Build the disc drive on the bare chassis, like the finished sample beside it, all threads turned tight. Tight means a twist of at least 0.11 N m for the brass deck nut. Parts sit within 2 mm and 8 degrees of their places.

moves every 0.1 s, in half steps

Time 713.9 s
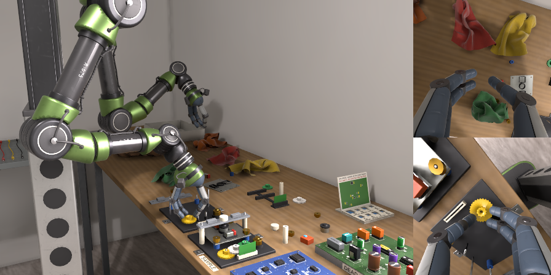C513 R483627537499600495402500517020t500481645i512522647m488515645e400556490 L491584675524596514558497419020t500520646i512482647m488482647e410571632

R499516498
R497520499
Rt500509497i500489496m500496498
Rt500501500i500494498m500502500
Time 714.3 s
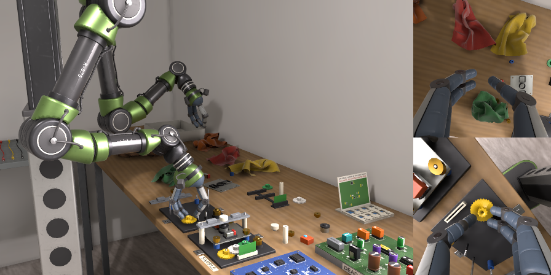C513 R483627537500600495402501518020t500482644i512523647m488516646e400556490 L491584675524596514558497419020t500520646i512482647m488482647e410571632

Rt500496502i500498500m500505501
Rt500495502i500499500m500506501
R500504500t500496501
Rt500496501
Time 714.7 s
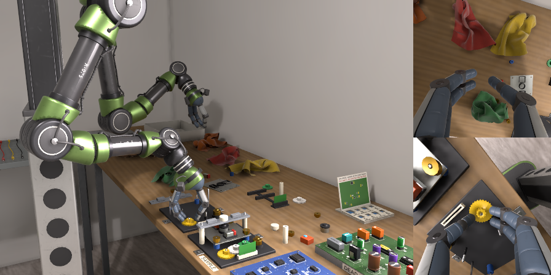C513 R483629537499600495402500518025t500479645i512521647m488521647e400556490 L491584675524596514558497419020t500520646i512482647m488482647e410571632

Rt500496501m500501500
Rt500496501
R505486502t500491501i500507500m500505500
R510460504t500491500i500508500
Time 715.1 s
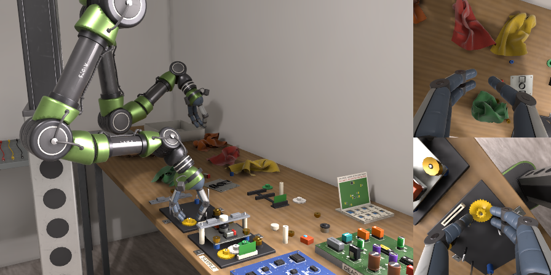C513 R483628537498600494402499518034t500473646i512524647m488524647e400556491 L491584675524596514558497419020t500520646i512482647m488482647e410571632

R534436515500502500500t500492500i500506500
R567426529502506499500t500498500i500501500
R599434545502510499500t500502500
R619450552502510499500t500504500
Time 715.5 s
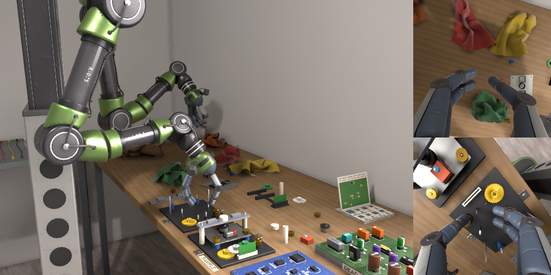C513 R494617542499600495402500521040t500470646i512527647m488527647e405561498 L491584675524596514558497419020t500520646i512482647m488482647e410571632

R627468555503512501500
R632480557503512501500
R635488558502512499500
R637492558502512499500
